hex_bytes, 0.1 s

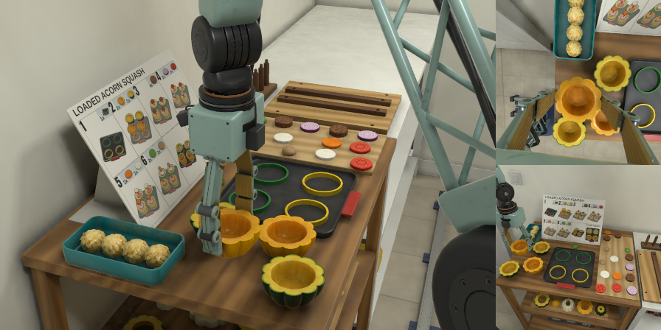R -36 600 880, -1 100 1, 43 0 90, 111. Base. Camera 713, 0 48 88, 100 0 0

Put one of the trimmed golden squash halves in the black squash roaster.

7A09127A180080080064D800800800
